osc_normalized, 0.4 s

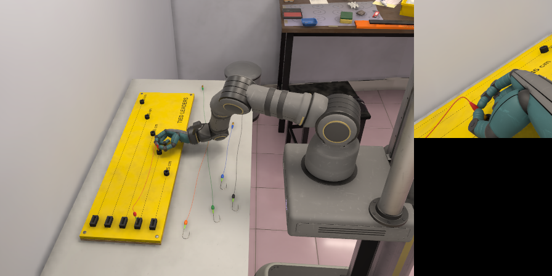R 587 -177 47, 65 71 -26, 74 -67 0, 0, tips 15 29 91, 17 44 92, 5 38 54. Base. Camera 279 860 935, 10 -77 -63, -99 -10 -4

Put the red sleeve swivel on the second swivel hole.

[-0.007, 0.005, -0.022, 0.000, 0.000, 0.000, 0.92, 0.001, -0.037, 0.011, 0.000, 0.028, 0.004, 0.000, 0.000, 0.000, 0.000, 0.000, 0.000]
